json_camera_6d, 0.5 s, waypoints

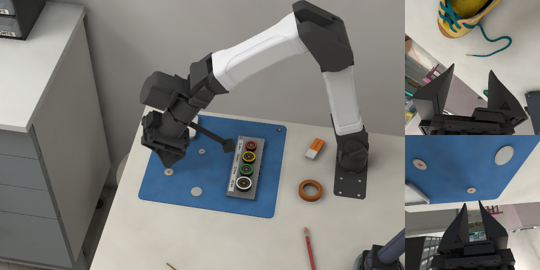R -74 54 1489, -48 61 63, 4 74 -67, 27. L -53 392 1105, -32 56 76, 44 80 -41, 75. Camera 1195, -2 -66 -75
{"right": {"position": [-0.074, 0.054, 1.489], "rotation": [0.877, 0.294, 0.380, 0.044, 0.738, -0.673], "gripper": 0.027}, "left": {"position": [-0.053, 0.392, 1.105], "rotation": [0.840, -0.201, 0.504, 0.437, 0.801, -0.410], "gripper": 0.075}}

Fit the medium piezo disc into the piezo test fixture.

{"right": {"position": [-0.075, 0.076, 1.510], "rotation": [0.877, 0.268, 0.399, 0.071, 0.749, -0.659], "gripper": 0.027}, "left": {"position": [-0.053, 0.392, 1.105], "rotation": [0.840, -0.201, 0.504, 0.437, 0.801, -0.410], "gripper": 0.075}}
